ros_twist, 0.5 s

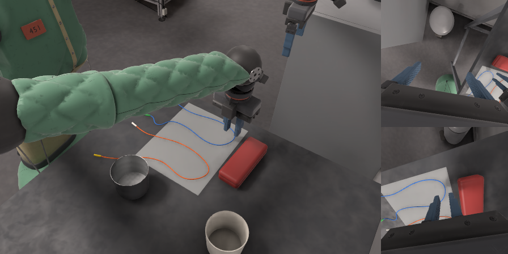R 793 10 855, -1 -1 -100, 99 -12 -1, 22. L 840 284 989, 0 0 -100, 0 -100 0, 110. Camera 1002 -579 1525, -34 59 -73, 86 50 0

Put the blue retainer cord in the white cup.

right_twist: {linear: {x: 0.002, y: 0.008, z: -0.045}, angular: {x: 0.00, y: -0.01, z: -0.16}}
right_gripper: {position: 0.022}
left_twist: {linear: {x: 0.000, y: 0.000, z: 0.000}, angular: {x: 0.00, y: 0.00, z: 0.00}}
left_gripper: {position: 0.110}
